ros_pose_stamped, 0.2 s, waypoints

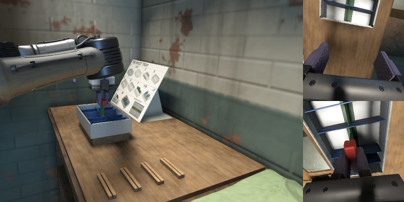R 634 -2 953, 0 0 -100, 89 -46 0, 17. L 700 183 1010, -16 -30 -94, -89 46 0, 94. Camera -11 -694 1203, 80 55 -26, 58 -82 3
right_pose: {position: {x: 0.6339, y: -0.0019, z: 0.9525}, orientation: {x: 0.856, y: 0.518, z: -0.001, w: 0.002}}
right_gripper: {position: 0.0172}
left_pose: {position: {x: 0.7004, y: 0.1827, z: 1.0096}, orientation: {x: 0.512, y: -0.841, z: 0.090, w: 0.150}}
left_gripper: {position: 0.0940}

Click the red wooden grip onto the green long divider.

right_pose: {position: {x: 0.6330, y: -0.0022, z: 0.9435}, orientation: {x: 0.856, y: 0.517, z: -0.001, w: 0.001}}
right_gripper: {position: 0.0000}
left_pose: {position: {x: 0.7002, y: 0.1830, z: 1.0096}, orientation: {x: 0.512, y: -0.841, z: 0.090, w: 0.150}}
